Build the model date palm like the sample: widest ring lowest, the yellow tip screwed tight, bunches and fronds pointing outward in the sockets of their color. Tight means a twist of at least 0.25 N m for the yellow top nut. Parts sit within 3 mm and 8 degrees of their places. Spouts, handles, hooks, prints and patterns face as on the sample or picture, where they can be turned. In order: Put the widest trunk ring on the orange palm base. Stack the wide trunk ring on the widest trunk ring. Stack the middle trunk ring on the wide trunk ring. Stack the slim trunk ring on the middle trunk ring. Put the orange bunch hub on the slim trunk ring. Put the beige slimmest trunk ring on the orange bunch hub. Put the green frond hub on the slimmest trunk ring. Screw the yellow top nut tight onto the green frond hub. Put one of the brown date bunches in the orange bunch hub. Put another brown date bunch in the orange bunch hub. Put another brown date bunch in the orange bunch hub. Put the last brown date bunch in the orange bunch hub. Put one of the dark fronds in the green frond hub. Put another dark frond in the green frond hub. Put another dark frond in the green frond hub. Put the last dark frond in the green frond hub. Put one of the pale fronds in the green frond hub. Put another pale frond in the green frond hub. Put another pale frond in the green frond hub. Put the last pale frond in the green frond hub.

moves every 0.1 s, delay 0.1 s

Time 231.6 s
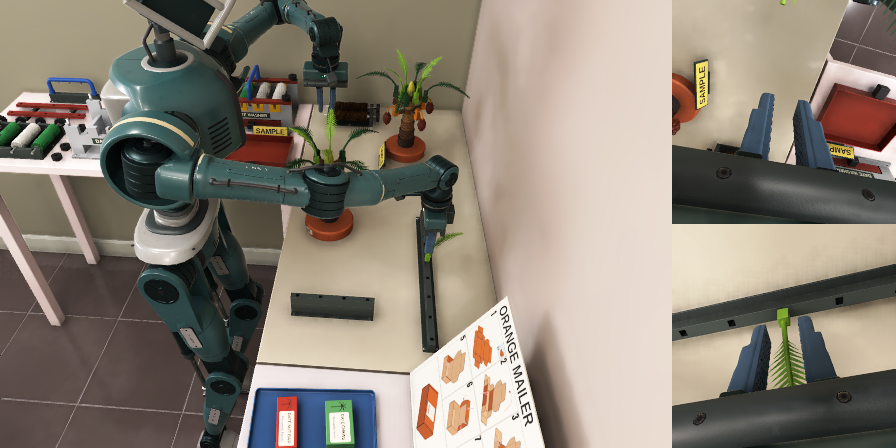C542 R554722487500600500507500600026e493650448 L491682572500600508400500505019e455632633

L499551508
L500547506
L500536503
L500523501
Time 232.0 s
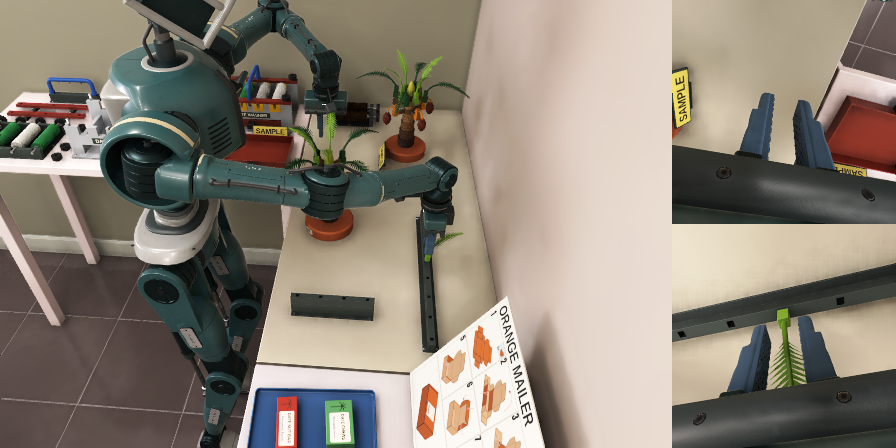C542 R554722487500600500507500600026e493649447 L491702575500600508400500505019e454637634

L500511500
hold
hold
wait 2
R500508500
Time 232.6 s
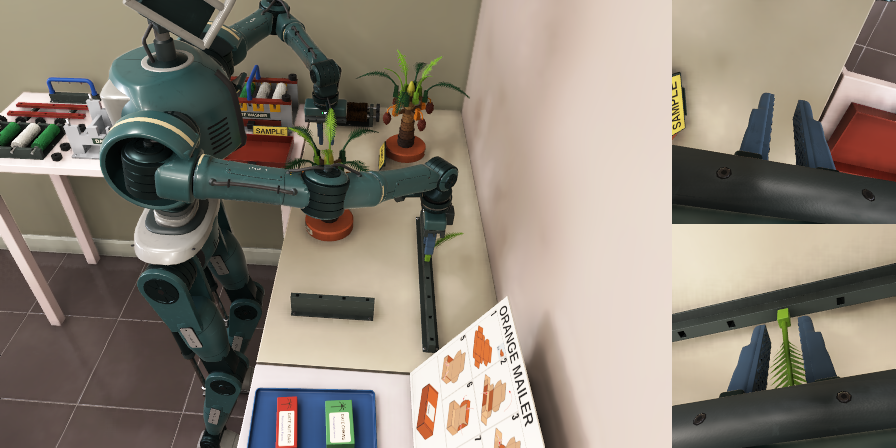C542 R554722487500600500507500600026e493649447 L491705575500600508400500505019e454638634

R500515500
R500519500
R501516500
R500510500
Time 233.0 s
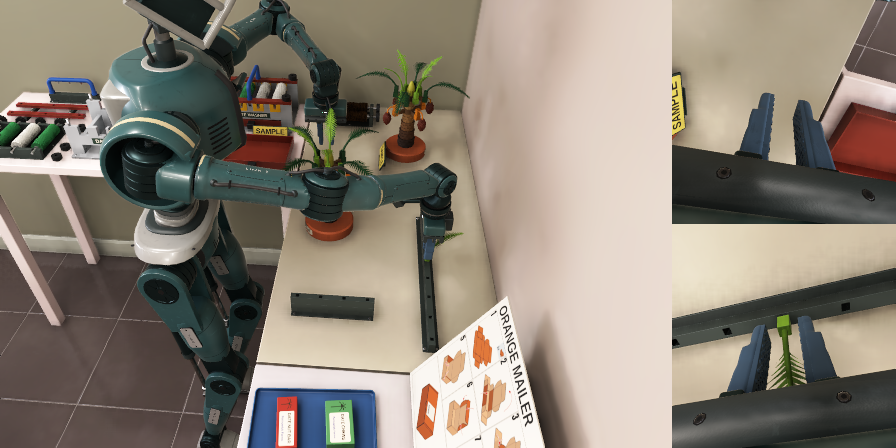C542 R554729487500600500507500600026e492654450 L491705575500600508400500505019e454638634

R500503500
hold
R500500500500500500474
hold
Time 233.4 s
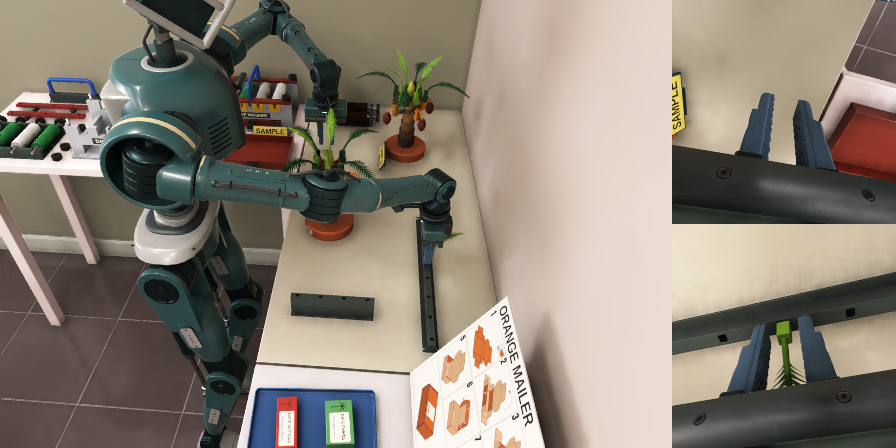C542 R554730487500600500507500600025e492654450 L491705575500600508400500505019e454638634

hold
hold
hold
hold
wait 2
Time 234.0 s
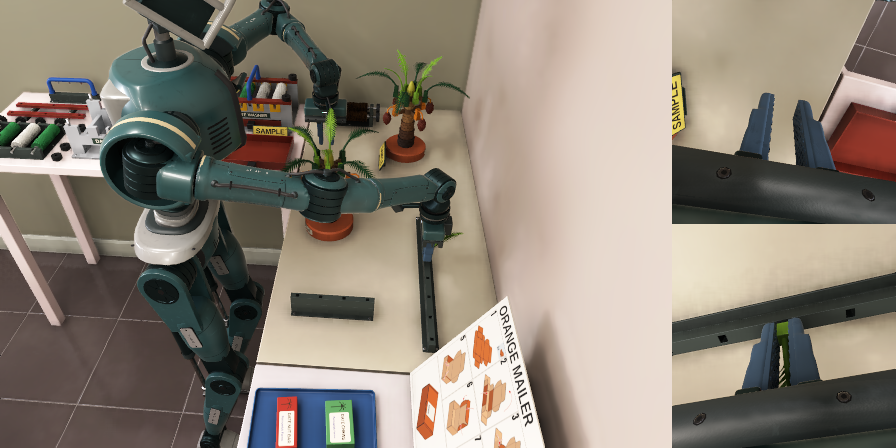C542 R554730487500600500507500600010e492654450 L491705575500600508400500505019e454638634

R501492500
R502483500
R502479500
R501479500
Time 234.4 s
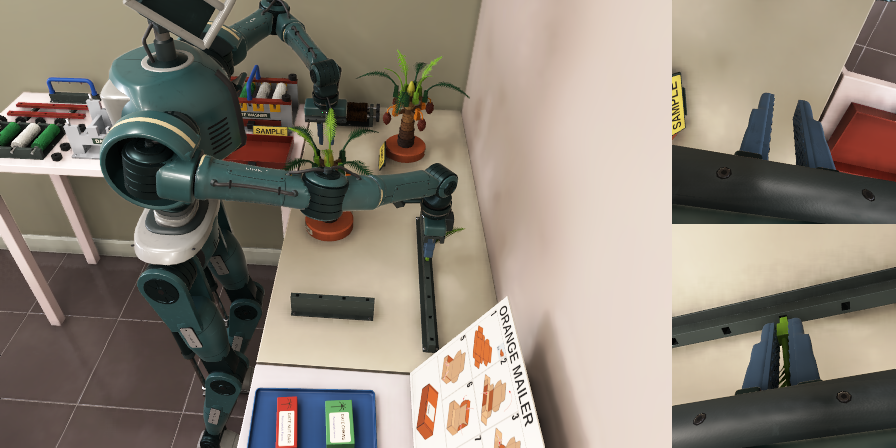C542 R555725487500600500507500600010e493651449 L491705575500600508400500505019e454638634

R499477500
R498474501
R495465504
R491455507
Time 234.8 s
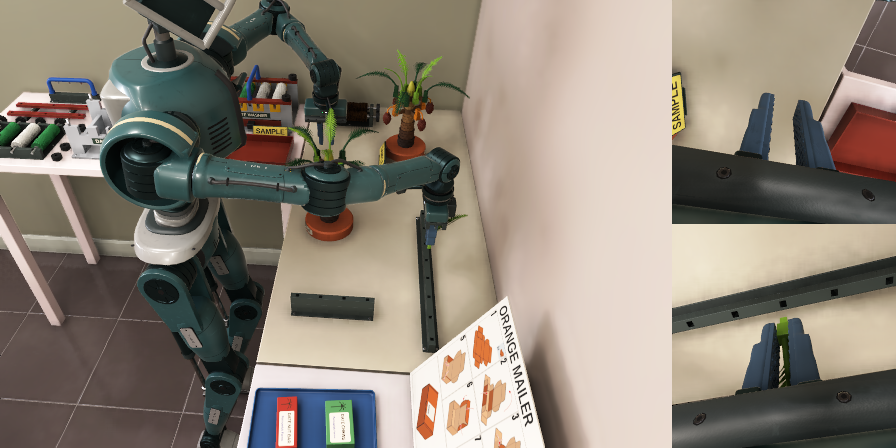C542 R554713488500600500507500600010e494644444 L491705575500600508400500505019e454638634

R486449510e500467487 Le501500500
R481449513500500500500
R479453515
R479460516500500499500
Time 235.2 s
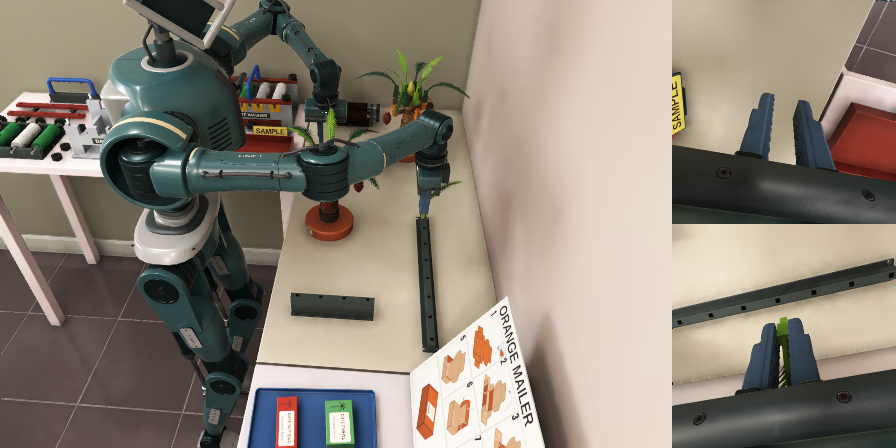C542 R546691493501600500507500600010e493631439 L491705575500600508400500505019e454638634

R483471513
R486480510
R487484509500500500500
R486481511
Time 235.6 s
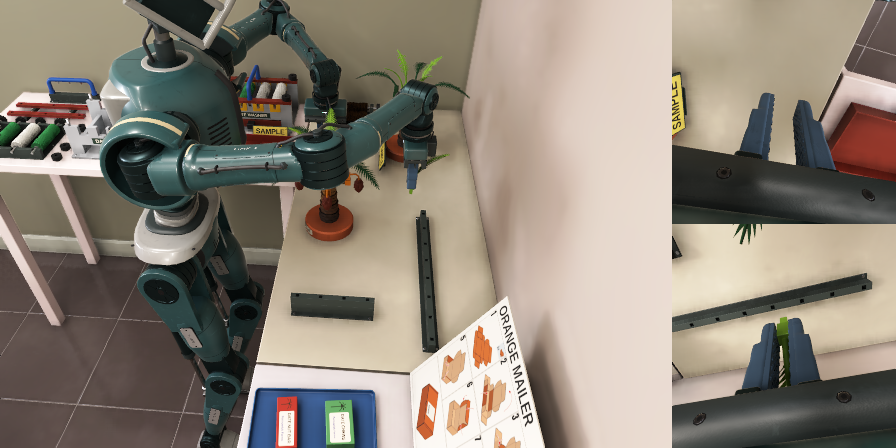C542 R539681498502600500507500600010e492624438 L491705575500600508400500505019e454638634

R478475517500499499500
R469470523500499498500
R463471527500499498500
R461476529500500499500
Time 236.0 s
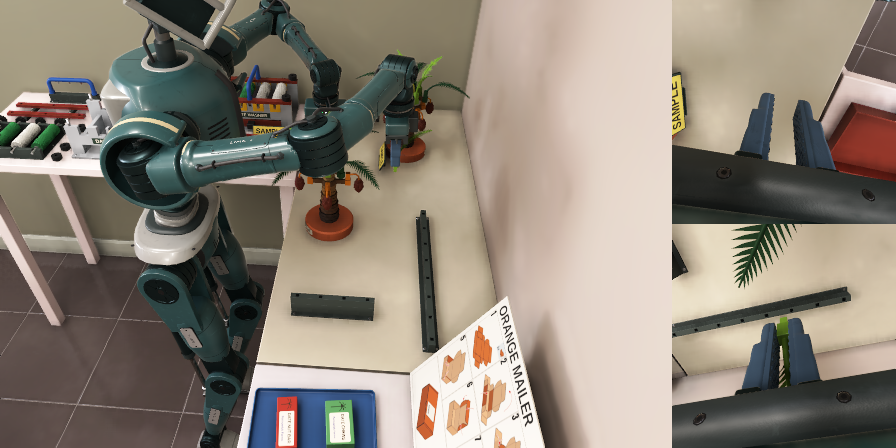C542 R527669507505600500506500600010e491617440 L491705575500600508400500505019e454638634

R464484527500500499500
R470492523
R478498516
R483501512500500500500
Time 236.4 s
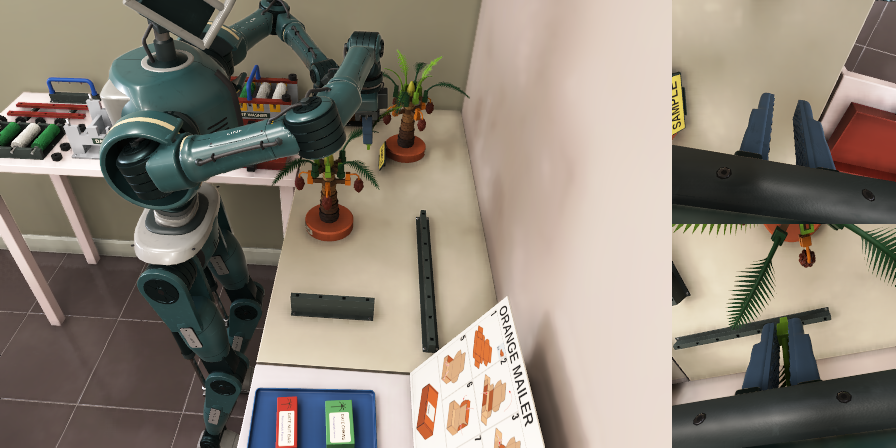C542 R514665516506600499506500600010e490613444 L491705575500600508400500505019e454638634

R480506515e499496509
R474512519500499499500
R473524520
R477534517
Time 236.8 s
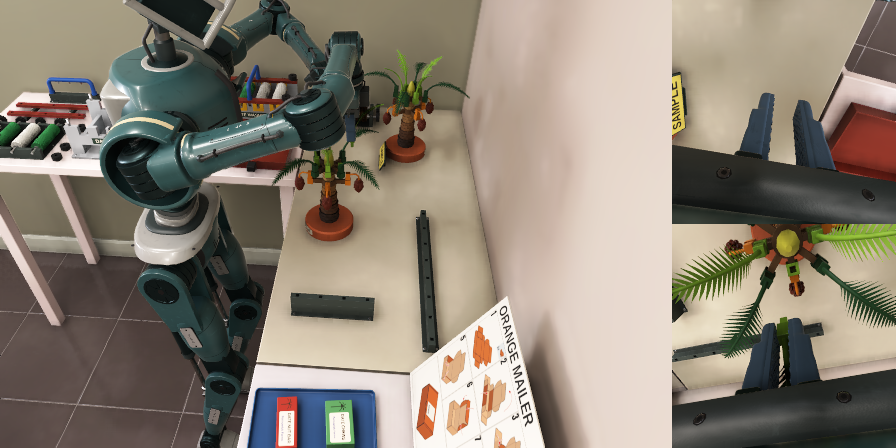C542 R504670524508600499505501600010e490613450 L491705575500600508400500505019e454638634

R487532510
R495523503
R499512500
hold
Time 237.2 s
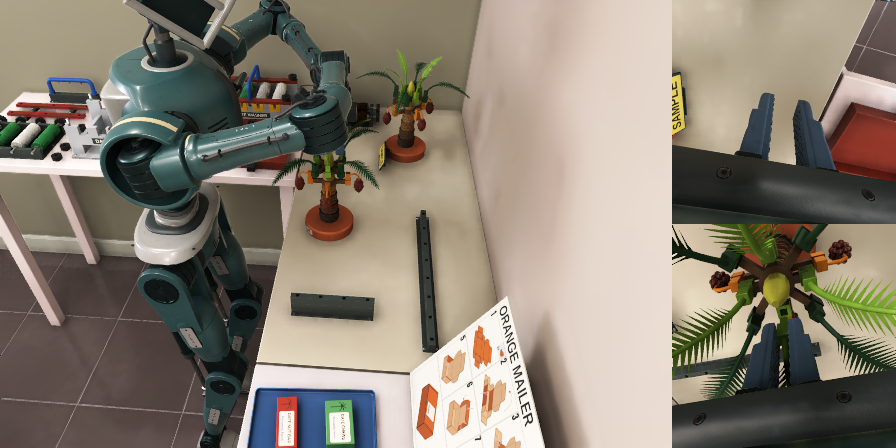C542 R500681526507600499505501600010e491618452 L491705575500600508400500505019e454638634

R500500500
hold
R500500500
R500502500
R500504500501500499500
R500505500
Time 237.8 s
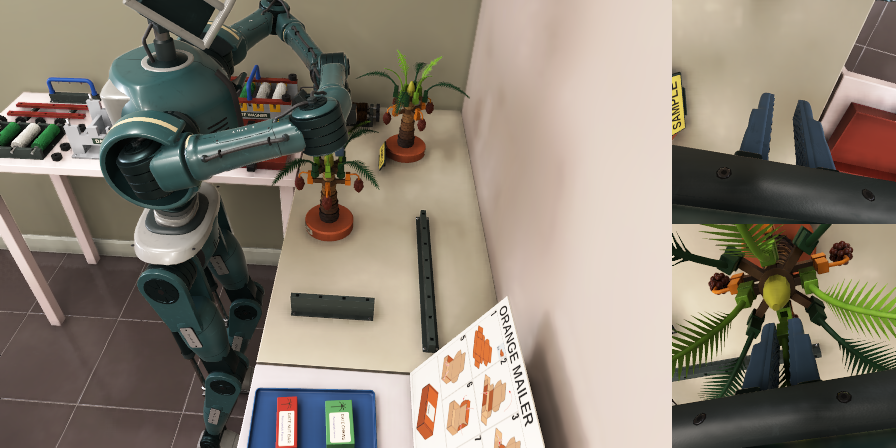C542 R500681526507600499505500600010e492618452 L491705575500600508400500505019e454638634

R501505500
R501505500
R500506500
R500506500
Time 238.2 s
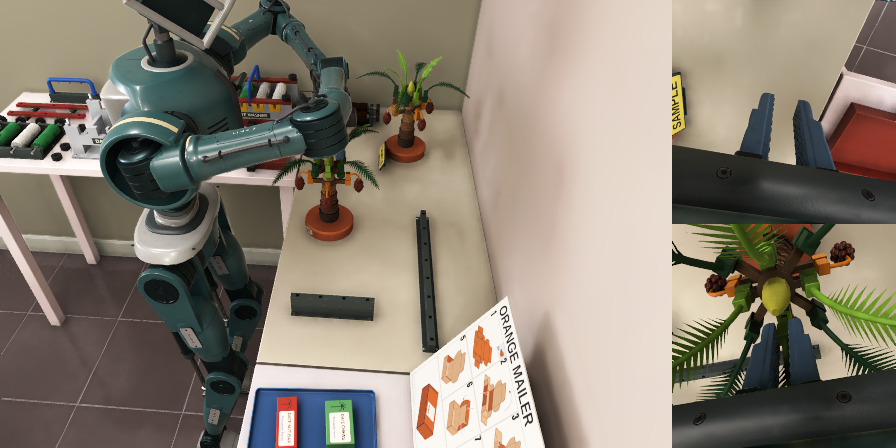C542 R500684526508600500505500600010e492619452 L491705575500600508400500505019e454638634

R500505500
R500506500
R500507500
R500507500
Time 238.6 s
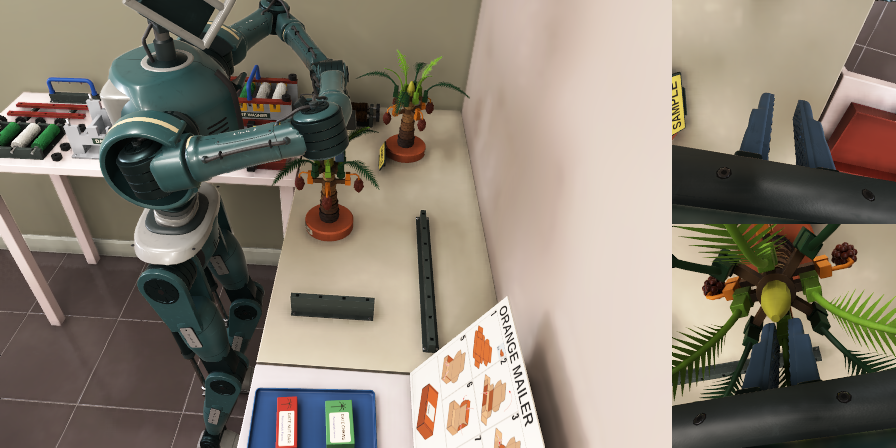C542 R500686526508600500505499600010e492620452 L491705575500600508400500505019e454638634

R500507500
R500507500
R500507500
R500507500 L500501500
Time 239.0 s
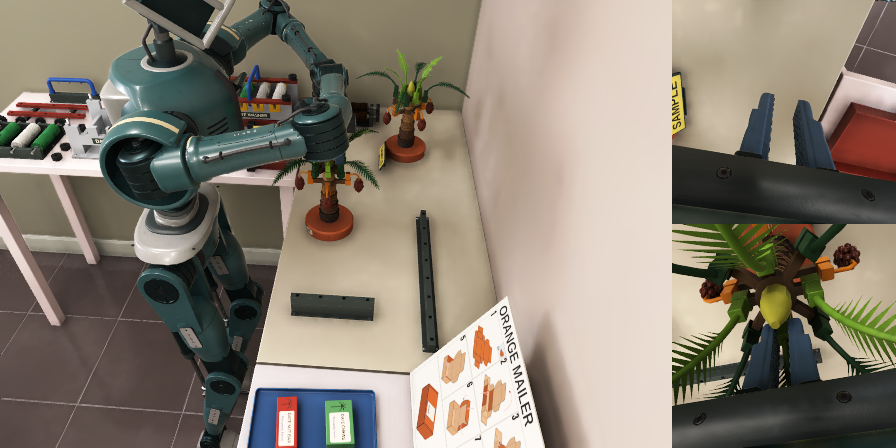C542 R500687526508600500505499600010e492621452 L491705574500600508400500505019e454638634

hold
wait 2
R500504500
R500502500500499501510
R500501500500499501509
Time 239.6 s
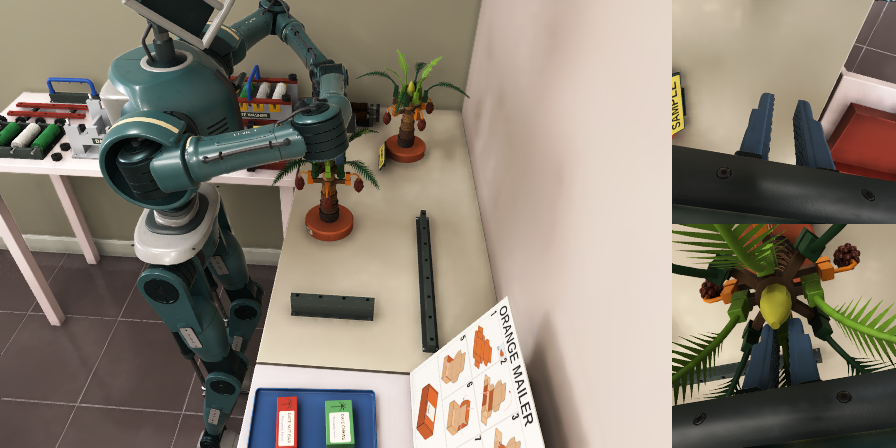C542 R500687526508600500505500600011e492621452 L491705574500600508400500505019e454638634

hold
hold
R500498500
R500492500
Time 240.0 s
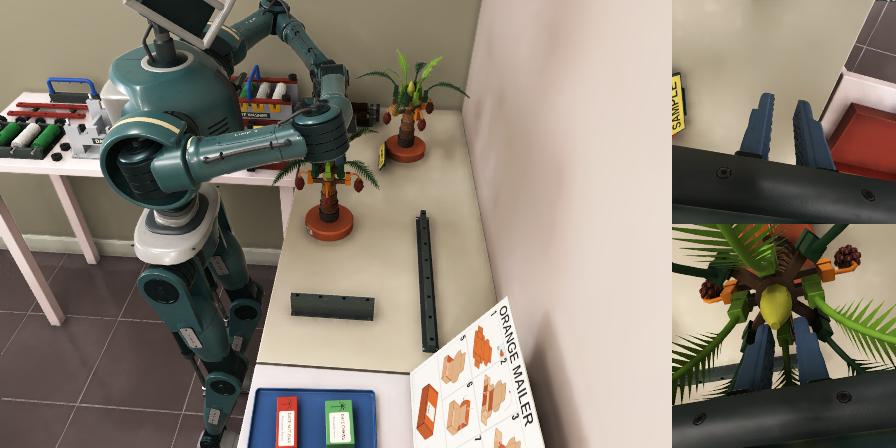C542 R500687526508600500504500600019e492621452 L491705574500600508400500505019e454638634

R499484500
R498477500
R498475500
R500478500
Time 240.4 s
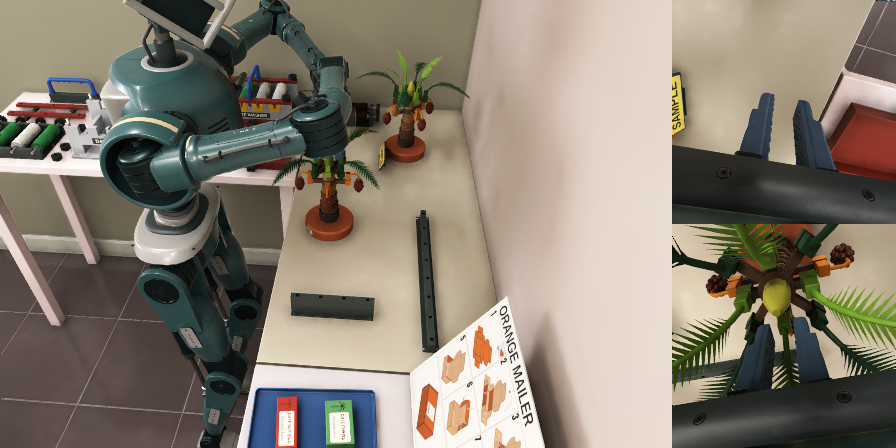C542 R500680526508600500504500600019e491617451 L491705574500600508400500505019e454638634

R500480499
R499474495
R498467489500501500540
R496464476500503500540
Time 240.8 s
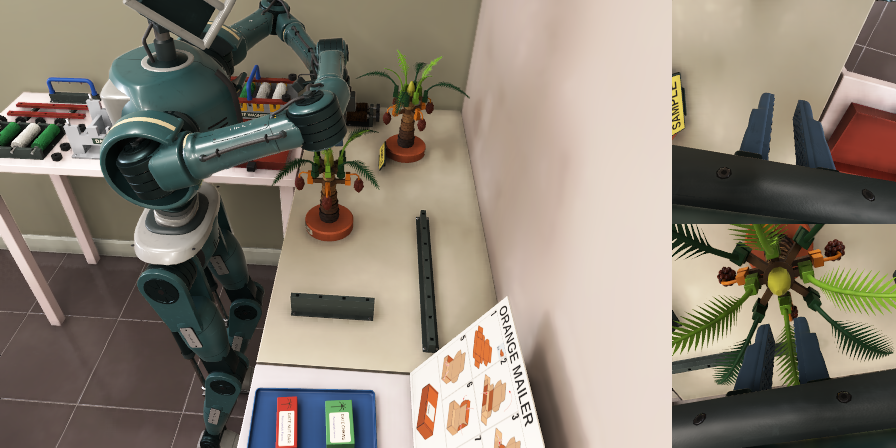C542 R499669525508600500504500600019e490612449 L491705575500600508400500505019e454638634

R493467463500507501540e491482465
R492477456500511501540e489485458
R492488456500514501540e489492458
R493496464500513502540e491497466
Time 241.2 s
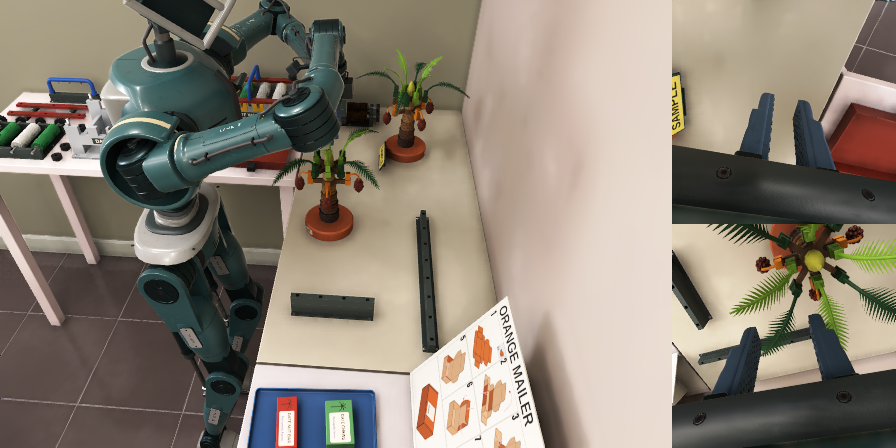C542 R497657509507600500516499599052e485606432 L491705574500600508400500505019e454638634

R495500474500510502533
R496502478500509501500
R495504475500511501500 L500500500500500500540
R493507465500517502500 L500500500500500500540
